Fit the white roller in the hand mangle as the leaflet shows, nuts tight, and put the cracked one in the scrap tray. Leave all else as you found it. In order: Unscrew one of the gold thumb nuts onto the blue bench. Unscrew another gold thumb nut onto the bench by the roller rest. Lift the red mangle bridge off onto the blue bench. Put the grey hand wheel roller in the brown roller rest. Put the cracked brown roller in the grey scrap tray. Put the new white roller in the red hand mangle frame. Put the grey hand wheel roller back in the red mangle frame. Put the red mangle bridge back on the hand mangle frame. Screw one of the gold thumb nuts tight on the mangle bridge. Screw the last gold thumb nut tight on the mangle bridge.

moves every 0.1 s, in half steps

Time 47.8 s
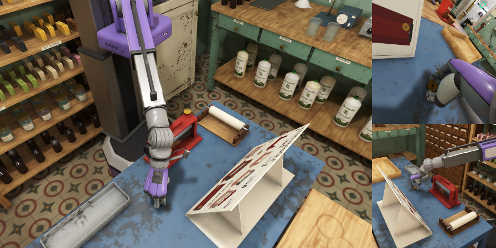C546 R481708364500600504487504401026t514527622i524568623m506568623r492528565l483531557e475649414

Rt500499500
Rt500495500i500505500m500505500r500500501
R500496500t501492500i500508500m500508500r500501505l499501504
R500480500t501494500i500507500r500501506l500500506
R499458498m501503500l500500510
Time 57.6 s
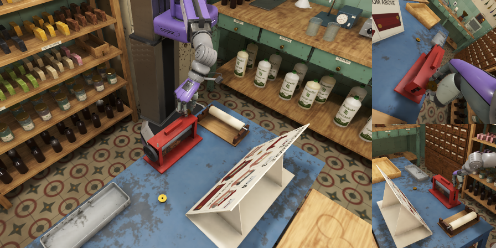C546 R503676443502600504436504424021t517529621i524564623m506565622r492528567l483530559e516621488

R500498504497390499500r500500496l500501499
R497498504497392499500
R497498504497394499500
R496500502499396498500
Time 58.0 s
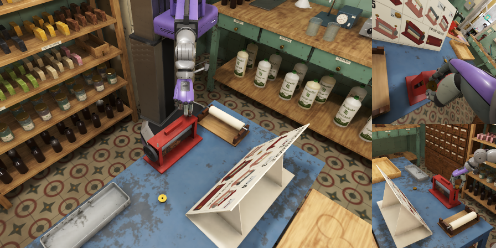C546 R503676444499600504509504400021t516529621i524565623m507566623r492528565l483531557e501621494

R496500502499394498500
R498498501499388498500
R498498501499386498500t499525490m499486494r500501498l501500500
R498500501501388497500
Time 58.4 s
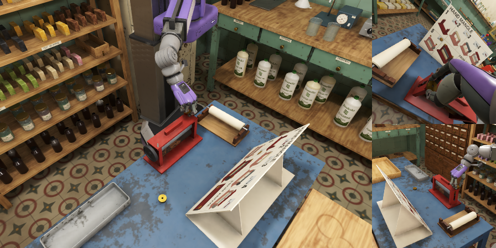C546 R503676444496600502578504438021t516529621i524564623m506566623r492529565l483531557e486621484

R497500499502388499500
R497498499502388499500
R497498499502388499500
R497500499502388499500
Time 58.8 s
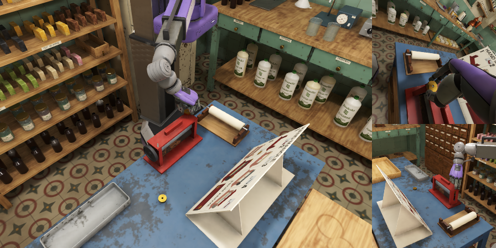C546 R503676444496600498597504525021t515529621i524564623m506566622r493529564l483531557e483622459

R499500498502388499500
R499498498503392501500
R501498497503426501500
R501498497502468499500
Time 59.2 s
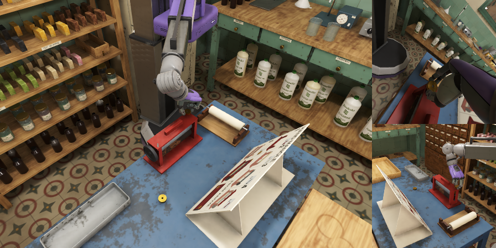C546 R503675444498600497571504571021t515528621i524564623m506566622r493529564l483531557e489622448

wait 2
Rt500516495i499491498m500492497
Rt500503500i500498500m500499500r500500499
R502500499t500499500i500501500m500501500r500500499
R502500499499502503500r499500500
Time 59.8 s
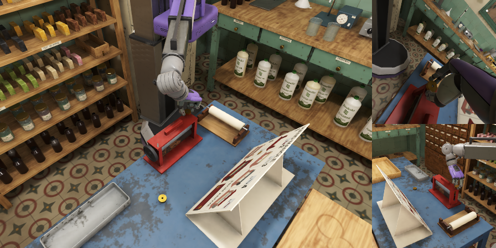C546 R503675444498600497570503571025t515527622i525566623m506567623r493529564l483531557e489622448

R502500499501506502500t500500499i499500500m500501500r499500500
R502500499500518500500t500499500i499501500r500500499
R500500500499554498500t499496499i499504499m500504499r500500499
R501498502498592501500t499494500i500508499m500507500r500500503l499501504
